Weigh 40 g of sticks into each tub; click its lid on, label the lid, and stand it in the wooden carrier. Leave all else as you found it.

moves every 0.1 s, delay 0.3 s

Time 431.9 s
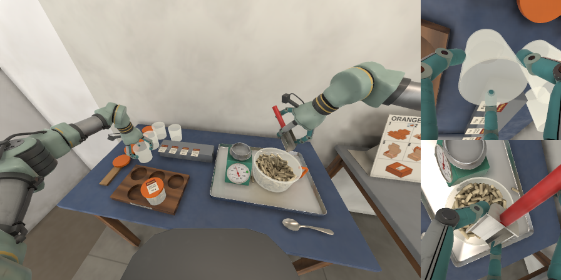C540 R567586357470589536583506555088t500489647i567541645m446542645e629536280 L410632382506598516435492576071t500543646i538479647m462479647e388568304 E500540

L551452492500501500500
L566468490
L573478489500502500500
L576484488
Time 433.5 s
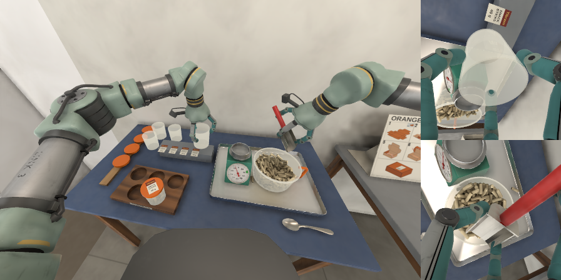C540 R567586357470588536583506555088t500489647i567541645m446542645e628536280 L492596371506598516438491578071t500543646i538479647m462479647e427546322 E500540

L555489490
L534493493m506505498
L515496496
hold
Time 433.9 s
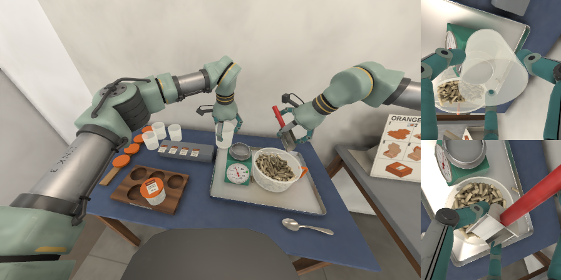C540 R567586357470588536583506555088t500489647i567541645m446542645e628536280 L516592368507599516440491579071t500543646i538479647m462479647e449543323 E500540

hold
hold
hold
L500499498
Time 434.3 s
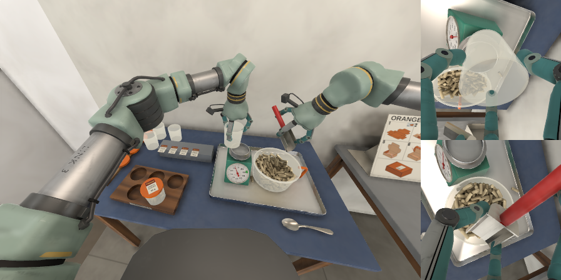C540 R567586357470588536583506555088t500489647i567541645m446542645e628536280 L523591367507599516440491579071t500544646i537479646m462479646e458542322 E500540

B499496502
B497485506
B495470513
B494460517
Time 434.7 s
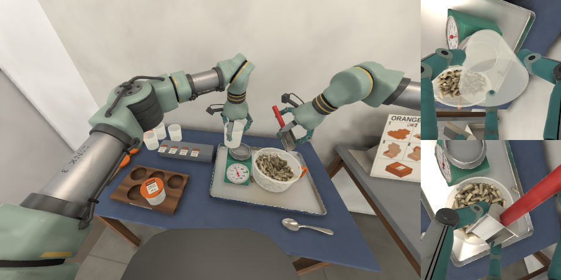C540 R567586357470588536583506555088t500489647i567541645m446542645e628536280 L523591367507599516440491579071t500544646i537479646m462479646e458542322 E500540

B493457518
B494464515
B496478509
hold
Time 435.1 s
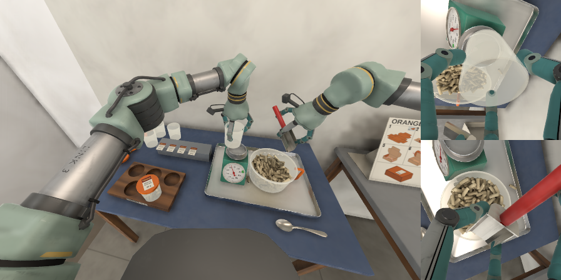C540 R568586357470589536583506555088t500489647i567541645m446542645e627536279 L524591367507598516440491579071t500544646i537479646m462479646e458542322 E500540

Lm507503499
hold
hold
hold
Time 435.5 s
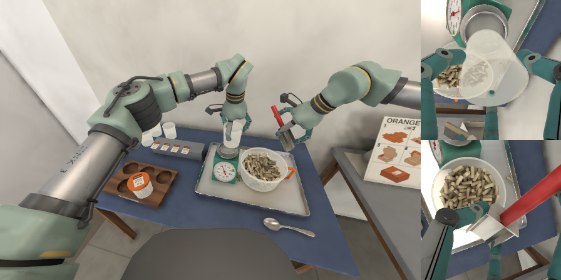C540 R565586357470588536583506555088t500489647i567541645m446542645e625536281 L521591367506599516440491579071t500544646i537479646m462479646e455542322 E500540

hold
hold
hold
hold
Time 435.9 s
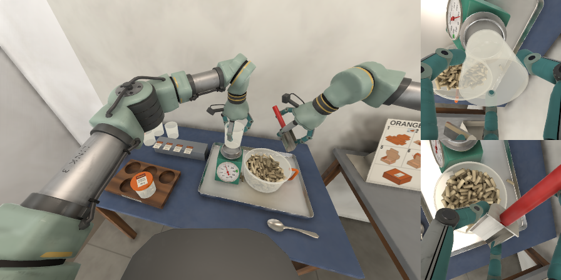C540 R567586357470588536583506555088t500489647i567541645m446542645e628536280 L524591367507599516440491579071t500543646i537479646m462479646e459542321 E500540

hold
hold
hold
L499505498
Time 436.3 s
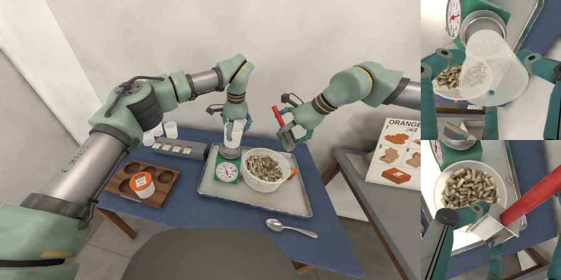C540 R567586357470588536583506555088t500489647i567541645m446542645e628536280 L523591367507598516440491579071t500543646i537479646m462479646e458542322 E500540

L497511499
L495517499
L496517499
R498498499 L498515498
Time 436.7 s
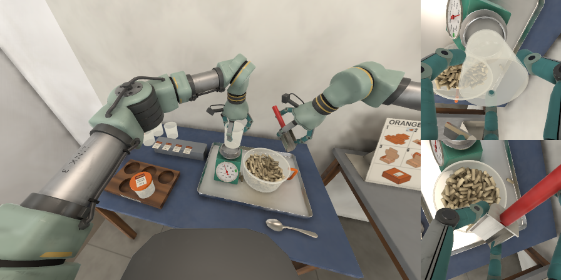C540 R567586357470588536583506555088t500489647i567541645m446542645e628536280 L523592367507598516440491579071t500543646i537479646m462479646e458542322 E500540

L499513498
L499513498i494505498m507504499
L498512499
L498508499
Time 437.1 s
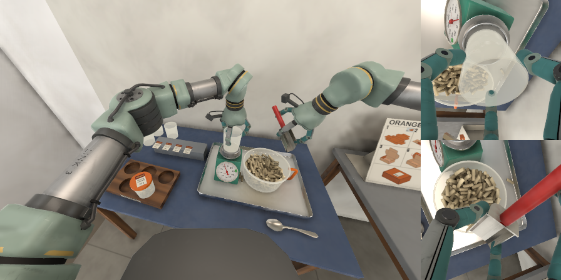C540 R567586357470588536583506555088t500489647i567541645m446542645e628536280 L522598367507599516440491579071t500543646i537479646m462479646e457546322 E500540

hold
hold
hold
hold
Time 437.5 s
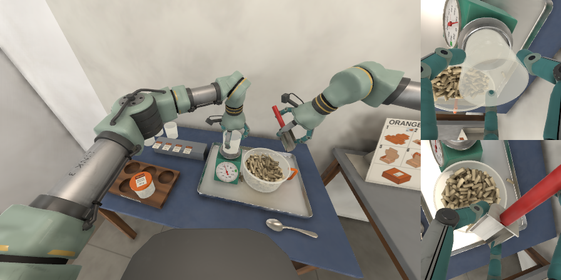C540 R567586357470588536583506555088t500489647i567541645m446542645e628536280 L522602367507599516440491579071t500543646i538479646m462479646e456549323 E500540

hold
hold
L498498498
hold
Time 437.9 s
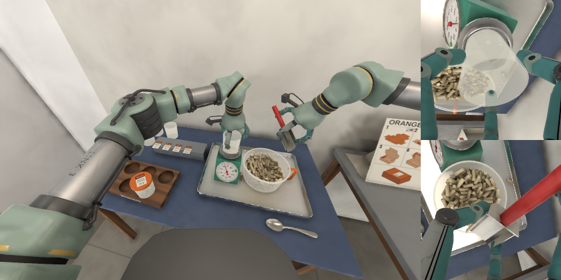C540 R567586357470588536583506555088t500489647i567541645m446542645e628536280 L522603367507599516440491579071t500543646i538479646m462479646e456549323 E500540

hold
Li493504499m506505499
hold
hold
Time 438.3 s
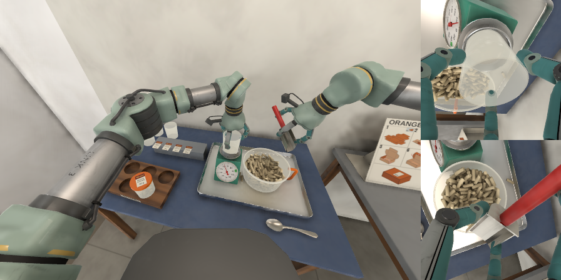C540 R567586357470588536583506555088t500489647i567541645m446542645e628536280 L522602367507599516440491579071t500543646i538479646m462479646e456549323 E500540

Lt500497500i496502500m503502500
Lt500499500i500501500m500499500
Lt500502500i502500500m499499500
Lt500503500i503499500m498498500
Lt500504500i503498500m497498500
Lt500508500i506496500m493496500
Lt500510500i508494500m491495500
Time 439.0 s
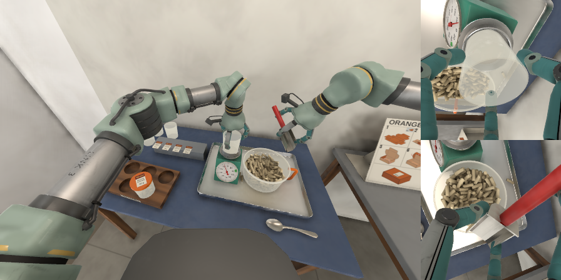C540 R567586357470588536583506555088t500489647i567541645m446542645e628536280 L522602367507599516440491579073t500544646i539479646m461478646e456549323 E500540

hold
hold
hold
Lm499499500
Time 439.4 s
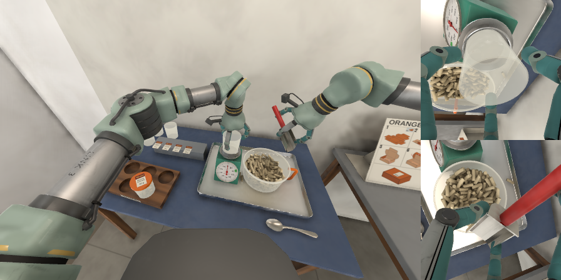C540 R567586357470588536583506555088t500489647i567541645m446542645e628536280 L522602367507599516440491579087t500552646i544475646m456475646e456549323 E500540

hold
L498490499
L498474499
L492456497
L480444494
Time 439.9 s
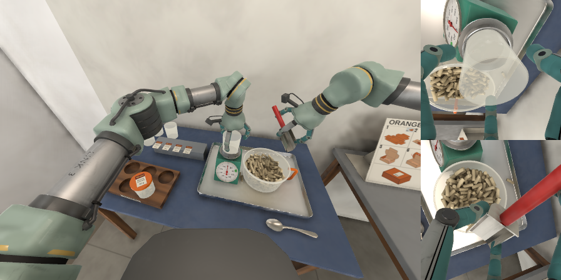C540 R567586357470588536583506555088t500489647i567541645m446542645e628536280 L522602367507599516440491579096t500556646i548472646m451472646e456549323 E500540

R492505505503500501500 L461448490
R480516517507500502500 L441464486
R467528528511500504500 L428481483
R461534535513500505500 L422492482
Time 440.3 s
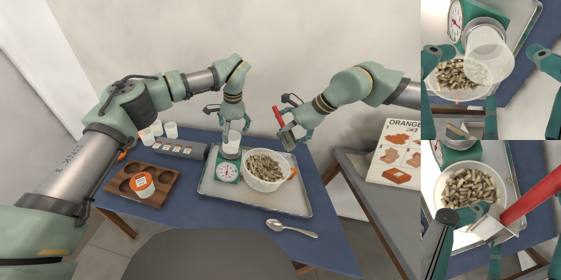C540 R567586357470588536583506555088t500489647i567541645m446542645e628536280 L518589366507598516440491579096t500556646i548472646m451472646e454541322 E500540

R460535536514500506500 L421496482
R461535536514500506500 L422497481
R470537525512500505500 L423497481e431506479
R484542508 L423496480
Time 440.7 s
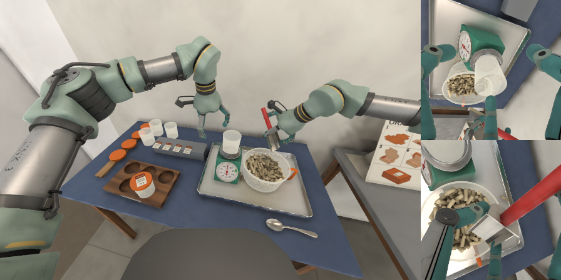C540 R557595367466582546583503556088t500489647i567541645m446542645e625540287 L495582361507598516440491579096t500556646i548472646m451472646e432535320 E500540

R498546491 L427497482
R505547483 L435497484
R508542480503500501500 L453498488
R509534479507500503500 L474498493
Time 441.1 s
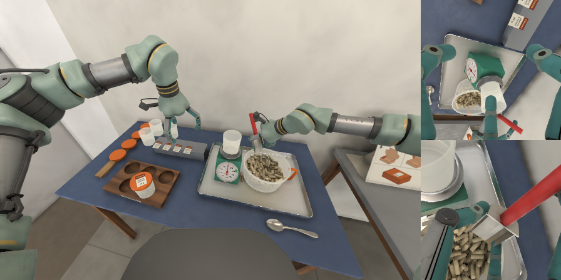C540 R548609375462575555583501556088t500489647i567541645m446542645e621550295 L469581355507598516440491579096t500556646i548472646m451472646e408536313 E500540

R508527481507500503500 L490499497
R506525485501500501500e505513494
R504524488496500498500e498506502
R504522488494500497500e497501504
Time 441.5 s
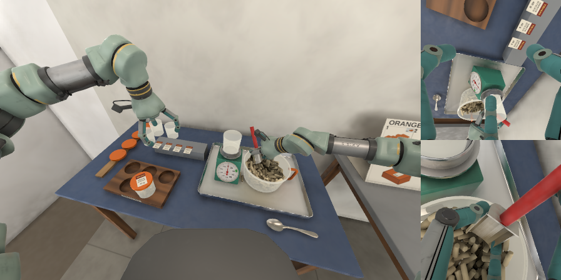C540 R551623369461571558583499556088t500489647i567541645m446542645e625560292 L454581351507598516440492579096t500556646i548472646m451472646e393537304 E500540

R505517484495500498500
R507512479495500499500
R509508476493500498500
R508505477491500497500
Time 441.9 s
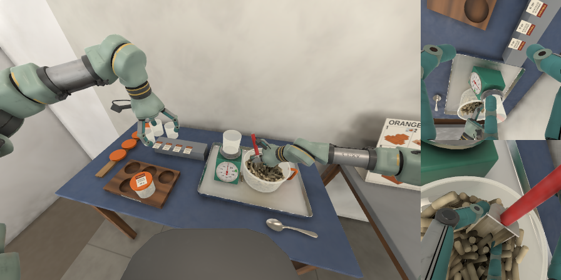C540 R552630365462573557582499557088t500490647i567541644m447542645e626563289 L454581352507598516440491579096t500556646i548472646m451472646e392537304 E500540

R508504478489501496500
R508505477488501496500
R508503477488501496500 L500498498
R508501478488501496500
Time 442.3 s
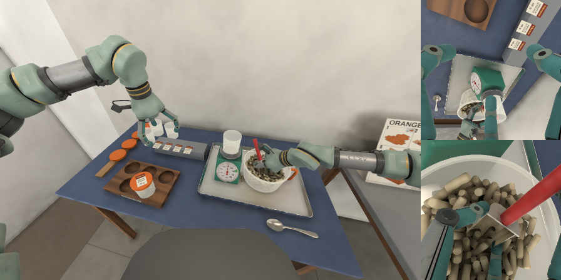C540 R555632359463577552582501557088t500490647i567541644m447542645e628562287 L454581351507599516440491579096t500556646i548472646m451472646e392537304 E500540

R507498480488500496500
R506493483488500496500
R505489487488500495500
R503485491488501495500
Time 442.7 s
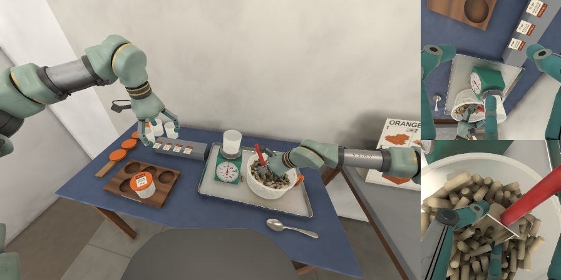C540 R558633352467585542583504556088t500489647i567541644m447542645e629559286 L454581351507599516440491579096t500556646i548472646m451472646e393537304 E500540

R501483494488500494500
R500482497487500495500
R499481501486500494500
R497481505483500493500
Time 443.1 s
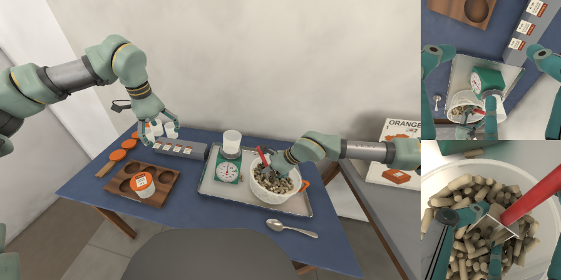C540 R559631347472591530583507555088t500489647i567540645m447542645e628554287 L454581351507599516440491579096t500556646i548472646m451472646e392537304 E500540

R495480508481500492500
R494480511478500491500
R493480516476500490500
R491481521473500489500
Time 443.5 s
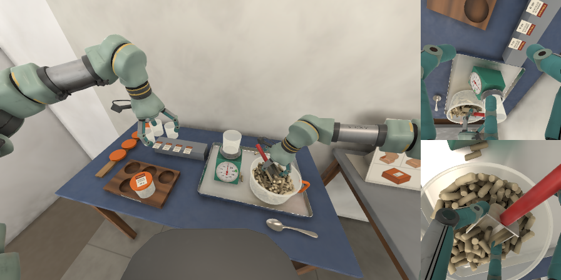C540 R559625348479597513584511554088t500489647i567540645m447542645e623548292 L454581351507599516440491579096t500556646i548472646m451472646e392537304 E500540

R492480521474507491500
R498479516479520495500
R506478511484533497500
R512478507487540498500
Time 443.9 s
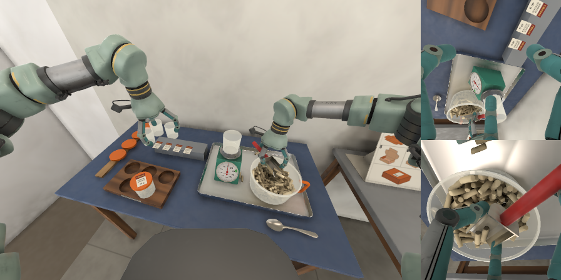C540 R558619353490598485585516550088t500489647i567540645m447542645e607541305 L454581351507599516440491579096t500556646i548472646m451472646e392537304 E500540

R514480505489542499500
R514483503492542500500
R515487502495542500500e519500488
R516490501498542500500
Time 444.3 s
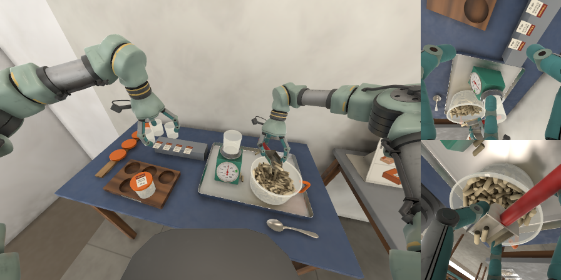C540 R559612357485594469597520512088t500489647i567540645m447542645e597540311 L454581351507598516440491579096t500556646i548472646m451472646e393537304 E500540

R517493498499543500500
R517495496500543500500
R517495494500543501500
R517495493499543502500
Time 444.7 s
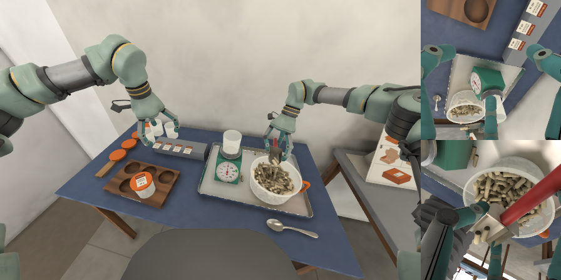C540 R564608358470592475591519463088t500489647i567540645m447542645e603539308 L454581351507599516440491579096t500556646i548472646m451472646e393537304 E500540

R517496491498543503500
R517496491498543503500
R514496492498536503500
R508497495499522502500
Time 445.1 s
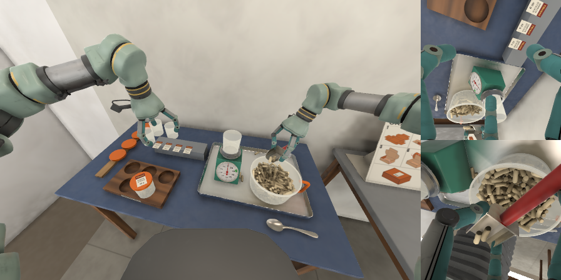C540 R569607357460591492561520423088t500489647i567540645m447542645e616540298 L454580351507598516440491579096t500556646i548472646m451472646e392537304 E500540

R503498497
R499499499500502500500
R499499499
hold
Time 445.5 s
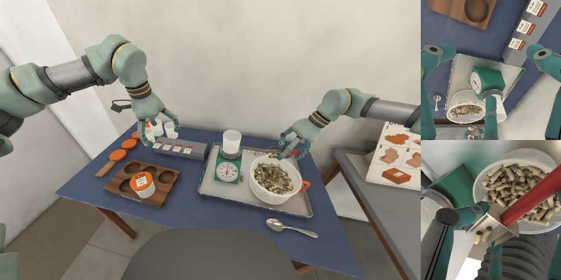C540 R573606356457590506528520406088t500489647i567540645m447542645e625542287 L454580351507598516440491579096t500556646i548472646m451472646e392537304 E500540

hold
hold
R493489503
R485480509
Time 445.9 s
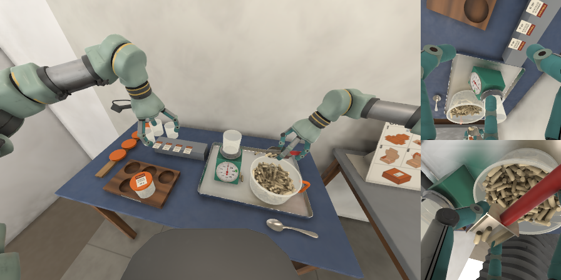C540 R574606356457590507527520406088t500489647i567540645m447542645e626543287 L454581351507599516440491579096t500556646i548472646m451472646e392537304 E500540

R472474519500498499500e475484525
R461475526500495499500e464483535
R454478530500494499500
R451479532500494500500
R451480532500495500500
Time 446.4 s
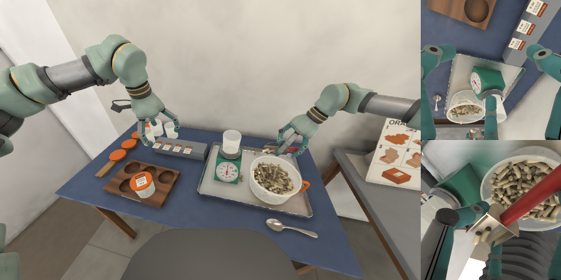C540 R570602358457590506527520406088t500489647i567540645m447542645e623540290 L454580351507599516440491579096t500556646i548472646m451472646e392537304 E500540

R452479532501495500500
R457481528501496500500
R463484523501496498500
R471485514505495487500
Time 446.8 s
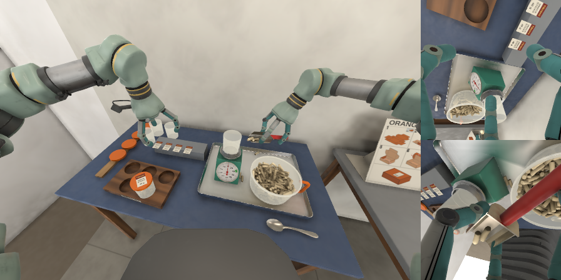C540 R554595369457590503534519408088t500489647i567540645m447542645e608536302 L454581351507599516440491579096t500556646i548472646m451472646e393537304 E500540

R477484506509494475500
R481483499513495465500
R484484495514497462500
R486485494515499462500
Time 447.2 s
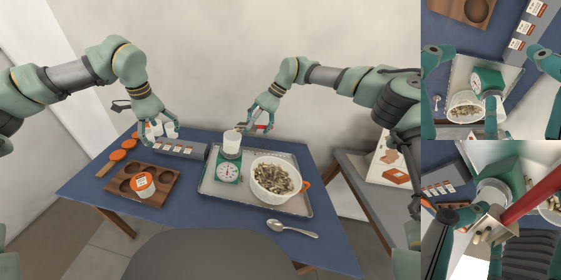C540 R541590378460592502539519410088t500489647i567540645m447542645e593533311 L454581351507599516440491579096t500556646i548472646m451472646e393537304 E500540

R489485494514500463500
R491487495512500468500e448477498
R493489496510500473500e455486499
R494491496508500478500e464495501
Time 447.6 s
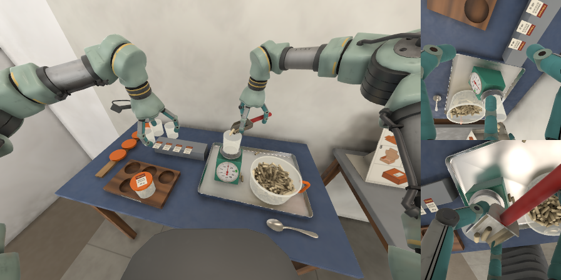C540 R536585378500599516551513415088t500489647i567540645m447542645e577518311 L454581351507598516440491579096t500556646i548472646m451472646e393537304 E500540

R494491496507500481500e468499502
R492492495507500482500e467500501
R491492494507500483500e468501501
R493494495505500487500
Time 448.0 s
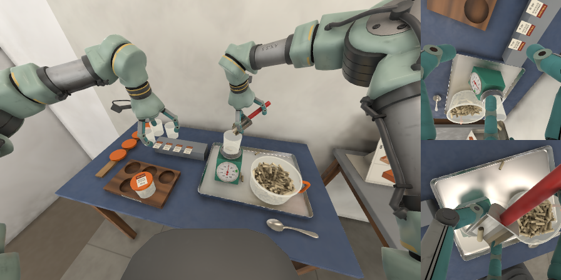C540 R534581377533590528554506416088t500489647i567540645m447542645e562511310 L454581351507599516440492579096t500556646i548472646m451472646e393537304 E500540

hold
hold
hold
hold
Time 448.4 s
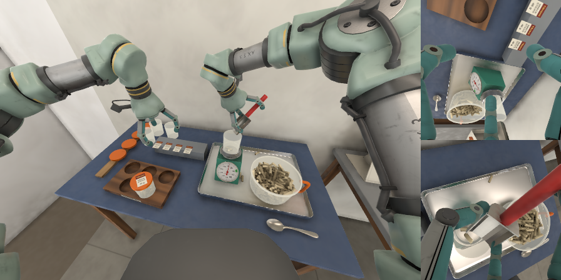C540 R532578376550579535555502416088t500489647i567540645m447542645e552510310 L454581351507599516440491579096t500556646i548472646m451472646e393537304 E500540

hold
hold
hold
hold
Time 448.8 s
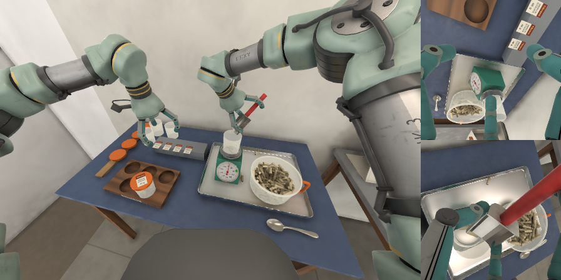C540 R532578376552578535555501416088t500489647i567540645m447542645e551510310 L454581351507598516440491579096t500556646i548472646m451472646e393537304 E500540

R502500498
hold
hold
hold
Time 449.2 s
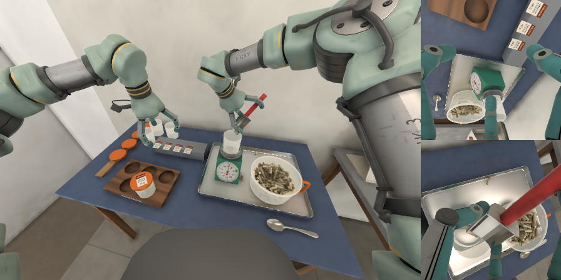C540 R532578376552578535555501416088t500489647i567540645m447542645e551510310 L454581351507598516440491579096t500556646i548472646m451472646e393537304 E500540

hold
R503483496
R505471493500502500500
R509471485500510500500
R514486477500521500500e497500500
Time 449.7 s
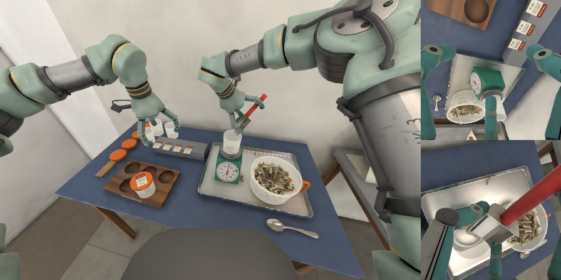C540 R532578376552578535555501416088t500489647i567540645m447542645e551510310 L454581351507598516440491579096t500556646i548472646m451472646e393537304 E500540

R517503470499530499500e496509506
R520513468499535499500e499517512
R522518466499536498500e503518513
R523520464499537498500
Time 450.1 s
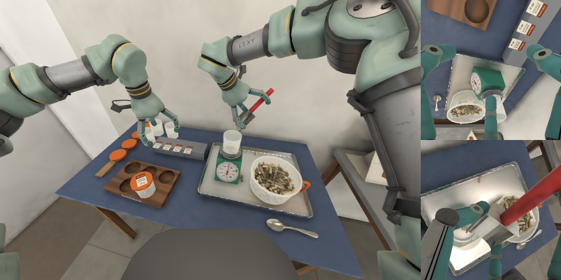C540 R535571371556578528543502410088t500489647i567540645m447542645e551506307 L454580351507598516440491579096t500556646i548472646m451472646e393537304 E500540

R524521462499537499500
R524521462499537499500
R525521462499537499500
R525522462499537499500
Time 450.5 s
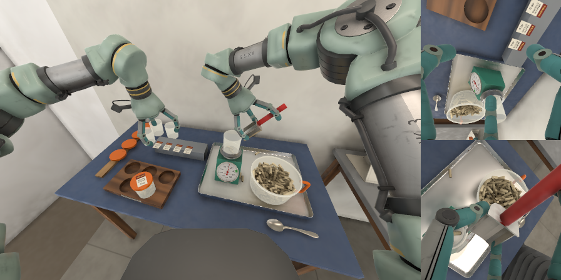C540 R542578359564577501502500400088t500489647i567540645m447542645e553511310 L454581351507599516440492579096t500556646i548472646m451472646e393537304 E500540

R525522462499537499500
R525522462499537499500
R525522461499537499500
R526521461499537499500
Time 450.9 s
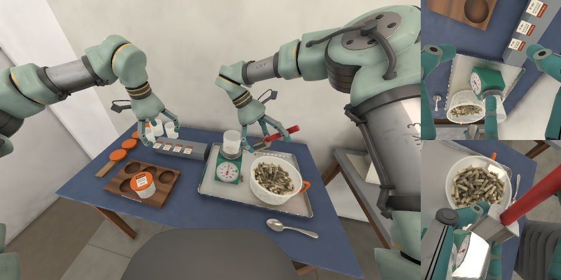C540 R550585346559577473459500409088t500489647i567540645m447542645e560515313 L454581351507598516440491579096t500556646i548472646m451472646e393537304 E500540

R526521461499537499500
R526521461499537499500
R526522461499537499500
R525521461499536499500
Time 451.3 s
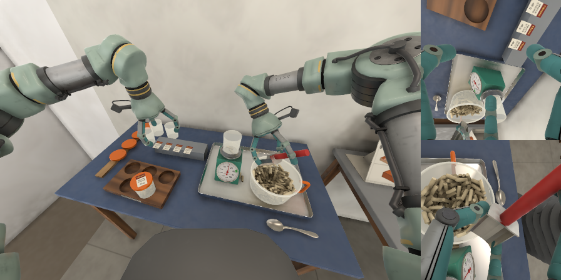C540 R558593332542576450424500435088t500489647i567540645m447542645e576522313 L454581351507598516440492579096t500556646i548472646m451472646e393537304 E500540

R523519465499533499500
R519515471499527499500
R511509481499518499500
R505504490
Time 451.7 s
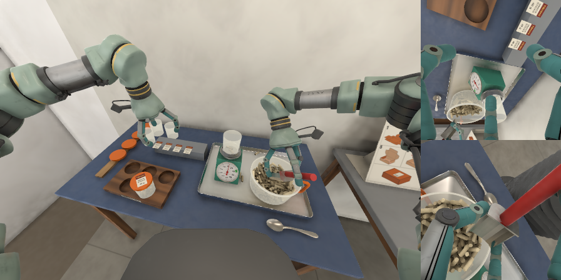C540 R566601319518575436404500472088t500489647i567540645m447542645e598532308 L454581351507598516440491579096t500556646i548472646m451472646e392537304 E500540

hold
hold
hold
hold
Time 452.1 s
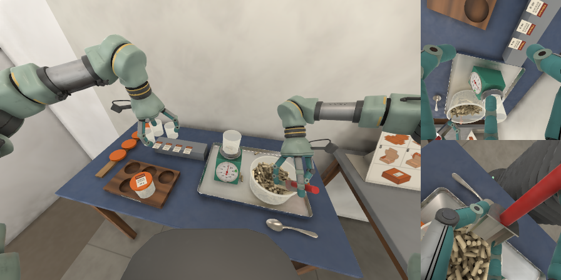C540 R569604313505574433400501493088t500489647i567540645m447542645e610539302 L454581351507599516440491579096t500556646i548472646m451472646e392537304 E500540

hold
R501515505
R501531511
R502545516
R502546518499500500500
